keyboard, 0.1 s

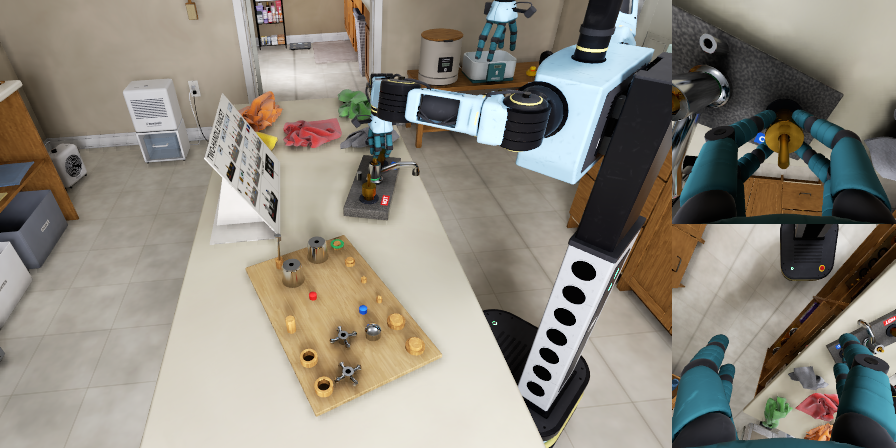R 452 399 1337, 0 100 0, -70 0 -71, 112, tips 19 -66 131, 19 66 131, -19 66 131, -19 -66 131. L 115 690 1281, 0 100 0, -21 0 98, 15, tips 19 16 131, 19 -16 131, -19 -17 130, -19 17 131. Base. Camera 767, -2 61 80, 100 4 0

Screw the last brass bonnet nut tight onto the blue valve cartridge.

L> q2 z4 thumb 0 3 0 index 0 -2 0 middle 0 -2 0 ring 0 3 0
